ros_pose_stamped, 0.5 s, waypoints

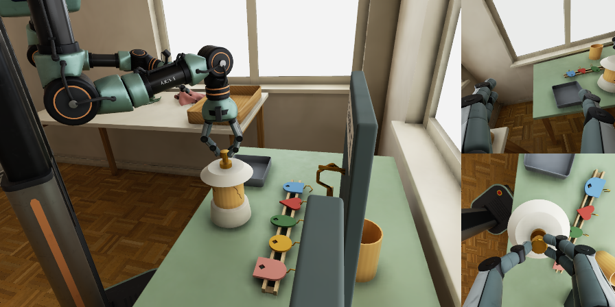R 360 -227 222, 0 0 -100, 87 -50 0, 17, tips 0 -17 145, 12 16 146, -12 17 146. L 460 202 324, 69 -65 -32, -73 -62 -29, 126, tips 0 75 145, 12 -74 147, -12 -74 147. Base. Camera 56 -900 578, 39 81 -45, 88 -47 -8
right_pose: {position: {x: 0.3598, y: -0.2274, z: 0.2217}, orientation: {x: 0.865, y: 0.502, z: 0.000, w: 0.002}}
right_gripper: {position: 0.0166}
right_thumb: {thumb_x: 0.0000, thumb_y: -0.0174, thumb_z: 0.1449}
right_index: {index_x: 0.0115, index_y: 0.0161, index_z: 0.1461}
right_middle: {middle_x: -0.0115, middle_y: 0.0166, middle_z: 0.1460}
left_pose: {position: {x: 0.4601, y: 0.2023, z: 0.3238}, orientation: {x: 0.700, y: -0.415, z: 0.567, w: 0.129}}
left_gripper: {position: 0.1261}
left_thumb: {thumb_x: 0.0000, thumb_y: 0.0752, thumb_z: 0.1454}
left_index: {index_x: 0.0115, index_y: -0.0741, index_z: 0.1465}
left_middle: {middle_x: -0.0115, middle_y: -0.0741, middle_z: 0.1465}
base: {forward: 0.0000, left: 0.0000, turn_left: 0.000}

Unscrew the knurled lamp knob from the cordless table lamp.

right_pose: {position: {x: 0.3593, y: -0.2296, z: 0.2211}, orientation: {x: 0.466, y: 0.885, z: 0.000, w: 0.002}}
right_gripper: {position: 0.0018}
right_thumb: {thumb_x: 0.0000, thumb_y: -0.0026, thumb_z: 0.1392}
right_index: {index_x: 0.0115, index_y: 0.0054, index_z: 0.1425}
right_middle: {middle_x: -0.0115, middle_y: 0.0057, middle_z: 0.1423}
left_pose: {position: {x: 0.4605, y: 0.2019, z: 0.3237}, orientation: {x: 0.700, y: -0.415, z: 0.567, w: 0.129}}
base: {forward: 0.0000, left: -0.0001, turn_left: 0.000}
